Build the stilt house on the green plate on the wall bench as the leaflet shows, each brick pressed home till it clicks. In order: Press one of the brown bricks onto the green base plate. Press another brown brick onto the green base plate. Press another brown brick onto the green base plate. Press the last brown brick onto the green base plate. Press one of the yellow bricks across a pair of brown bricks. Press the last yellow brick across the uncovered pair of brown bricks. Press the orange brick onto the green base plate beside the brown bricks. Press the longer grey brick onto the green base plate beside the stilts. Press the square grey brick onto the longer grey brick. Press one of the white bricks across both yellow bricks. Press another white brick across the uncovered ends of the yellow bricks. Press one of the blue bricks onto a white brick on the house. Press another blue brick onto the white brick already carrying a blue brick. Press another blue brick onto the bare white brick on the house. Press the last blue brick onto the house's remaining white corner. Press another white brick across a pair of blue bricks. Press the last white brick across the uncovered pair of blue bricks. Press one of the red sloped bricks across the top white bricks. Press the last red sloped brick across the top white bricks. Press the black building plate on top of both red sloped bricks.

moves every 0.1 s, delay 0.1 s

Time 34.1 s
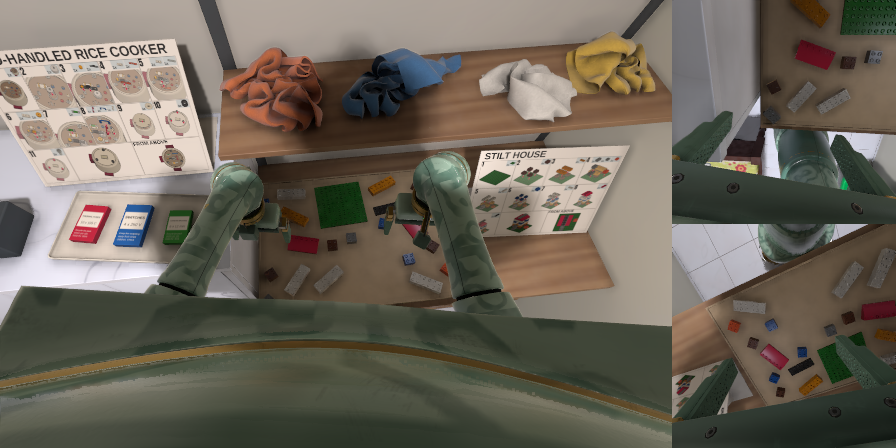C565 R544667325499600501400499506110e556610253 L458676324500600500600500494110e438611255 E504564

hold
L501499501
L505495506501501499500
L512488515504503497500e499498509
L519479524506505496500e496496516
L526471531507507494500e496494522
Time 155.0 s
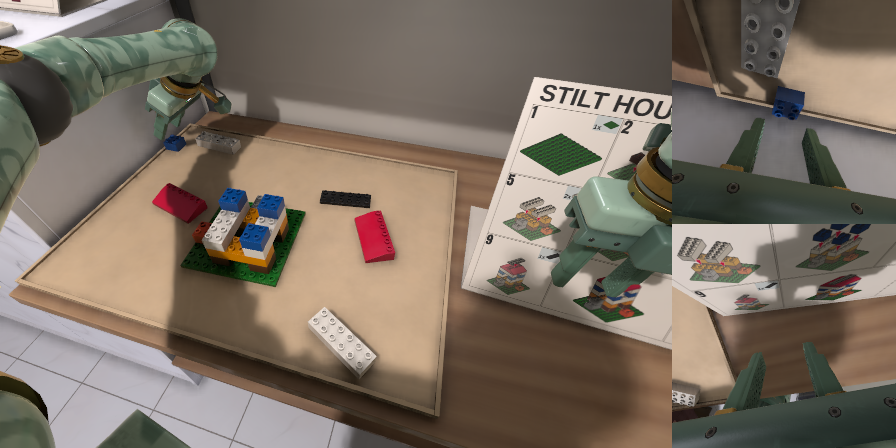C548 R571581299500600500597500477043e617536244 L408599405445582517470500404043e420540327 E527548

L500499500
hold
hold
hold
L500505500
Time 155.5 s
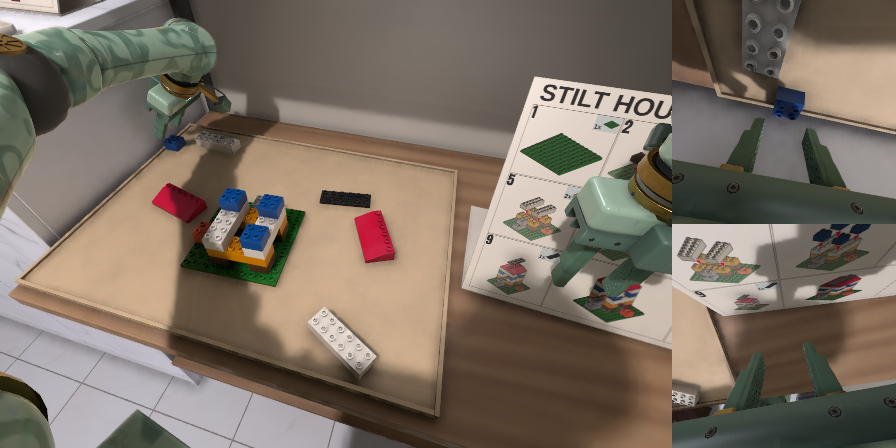C548 R571581299500600500597500477043e617536244 L408598405445582517470500404043e420538327 E527548

L501510500
L501514500
L500515500
L500512499
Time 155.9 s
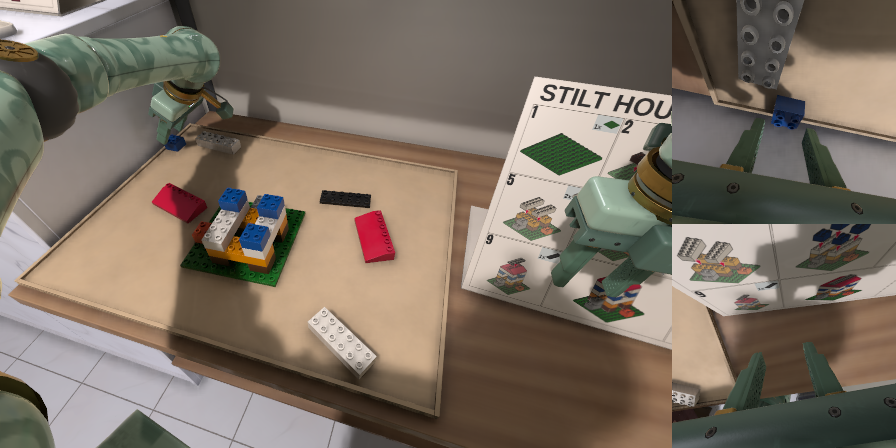C548 R571581299500600500597500477043e617536244 L409602405445582517470500404043e422540327 E527548

L500506500501500500460
L500502500500501500460
L500500499500501500469
hold
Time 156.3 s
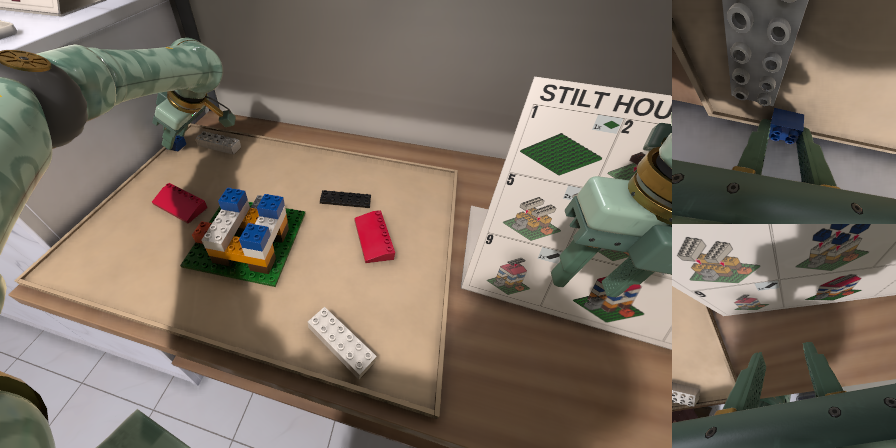C548 R571581299500600500597500477043e617536244 L409606405445582517470500405030e422542328 E527548

L500498498
L503488494
L507476487500499500500
L515470474e476476490
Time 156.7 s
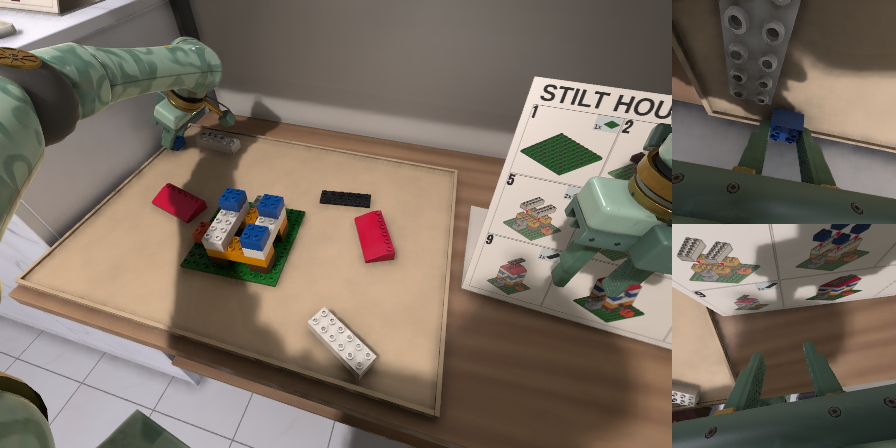C548 R571581299500600500597500477043e617536244 L409604404445582518469500405030e420541327 E527548

L521470462499499499500e473476488
L525472454499498499500e475480487
L528475451e480480487
L529477449499498500500e487481490
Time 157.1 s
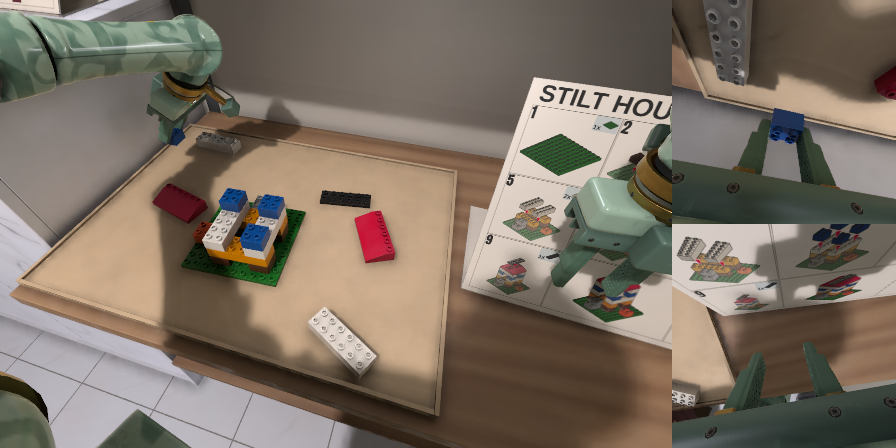C548 R571581299500600500597500477043e618536244 L420590387446582518471501404030e406529320 E527548

L529479448e491483492
L529482449498497500500
L529485449
L530488449499498501500
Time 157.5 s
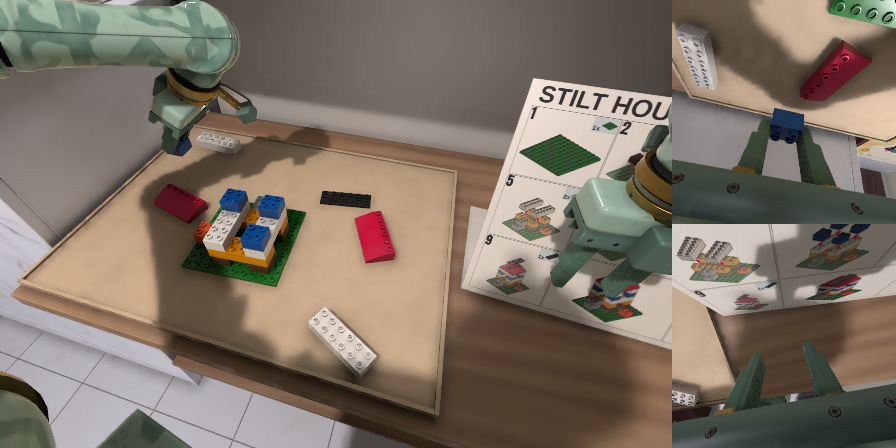C548 R571581300500600500597500477043e618537245 L431583368445582517473501404030e403524317 E527548

L529491449499498500500
L529495449499498500500
L529500450499498500500
L528507452499498500500
